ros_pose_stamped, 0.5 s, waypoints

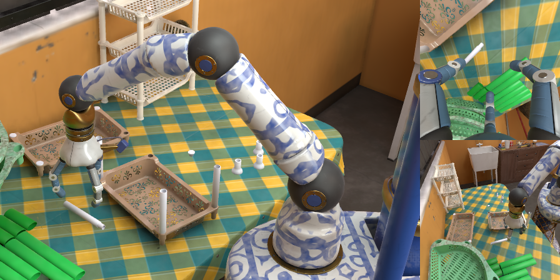R 528 -196 139, -1 1 -100, 47 88 0, 86, tips 0 -56 147, 42 24 147, -42 24 147. Camera 444 1074 1119, -13 -82 -55, -99 11 6
pose: {position: {x: 0.5280, y: -0.1961, z: 0.1390}, orientation: {x: -0.244, y: -0.970, z: -0.003, w: 0.007}}
gripper: {position: 0.0861}
thumb: {thumb_x: 0.0000, thumb_y: -0.0564, thumb_z: 0.1468}
index: {index_x: 0.0419, index_y: 0.0242, index_z: 0.1468}
middle: {middle_x: -0.0419, middle_y: 0.0242, middle_z: 0.1468}

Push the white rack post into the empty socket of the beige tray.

pose: {position: {x: 0.5594, y: -0.2722, z: 0.0690}, orientation: {x: -0.367, y: -0.930, z: -0.001, w: 0.002}}
gripper: {position: 0.0547}
thumb: {thumb_x: 0.0000, thumb_y: -0.0369, thumb_z: 0.1468}
index: {index_x: 0.0281, index_y: 0.0161, index_z: 0.1469}
middle: {middle_x: -0.0281, middle_y: 0.0160, middle_z: 0.1469}
